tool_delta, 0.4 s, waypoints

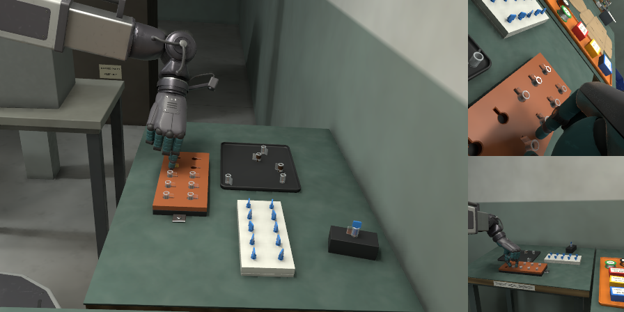R -107 456 840, -16 99 1, 11 3 -99, 0, tips 22 31 122, 21 64 123, 6 29 74, -8 26 66, -19 29 67. Base. Camera 495, 3 46 89, 100 -7 0

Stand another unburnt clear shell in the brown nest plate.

R502501488t500500500i500500500m500500500r499500502l502500498 B500500500
